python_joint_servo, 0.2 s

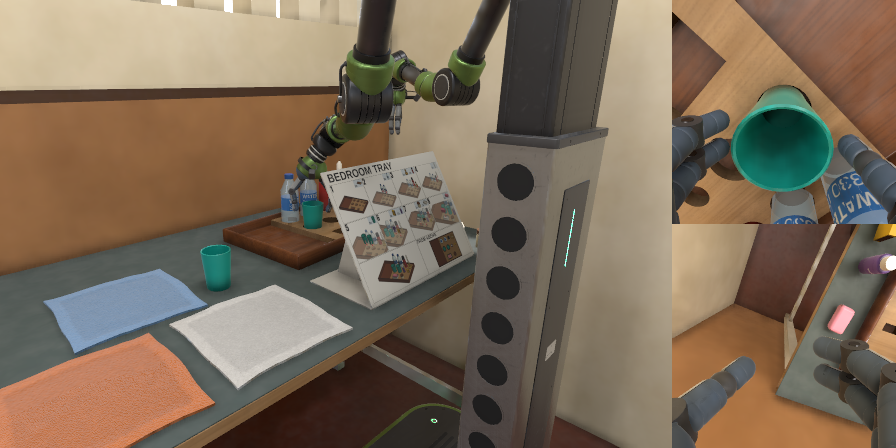R joints 21 25 83 -25 -77 -141, 611 -473 278, -1 0 -100, -49 87 1, 43, tips 0 -30 145, 12 30 147, -12 29 147. L joints -33 19 60 -41 -74 -93, 542 4 88, 0 0 -100, 72 70 0, 81, tips 0 50 145, 12 -48 146, -12 -49 146. Torso joints 813. Base. Camera -427 836 448, 69 -66 -31, -69 -72 0
right.servo_j([0.367, 0.437, 1.455, -0.437, -1.347, -2.467])
right.gripper.move(0.043)
right.move_thumb(0.000, -0.030, 0.145)
right.move_index(0.012, 0.030, 0.147)
right.move_middle(-0.012, 0.029, 0.147)
left.servo_j([-0.578, 0.329, 1.055, -0.718, -1.283, -1.619])
left.gripper.move(0.081)
left.move_thumb(0.000, 0.050, 0.145)
left.move_index(0.012, -0.048, 0.146)
left.move_middle(-0.012, -0.049, 0.146)
torso.move(0.813)
base.move(0.000, 0.000, 0.000)

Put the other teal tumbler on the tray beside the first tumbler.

right.move_index(0.012, 0.030, 0.146)
left.servo_j([-0.577, 0.319, 1.097, -0.712, -1.307, -1.640])
left.gripper.move(0.082)
left.move_index(0.012, -0.049, 0.146)
